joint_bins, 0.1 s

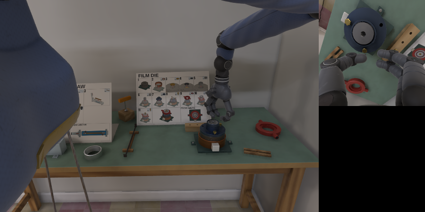R joints 75 66 -96 94 -71 -8 79, 685 -562 932, -1 0 -100, 79 61 -1, 23, tips 0 -24 158, 15 22 160, -15 22 160. Torso joints 911. Base. Camera -254 -434 1410, 90 15 -41, 15 -99 -4

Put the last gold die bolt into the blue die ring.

129 125 126 126 128 129 100 40 128 128 128 128 128 128 128 128 128 128 128 128 128
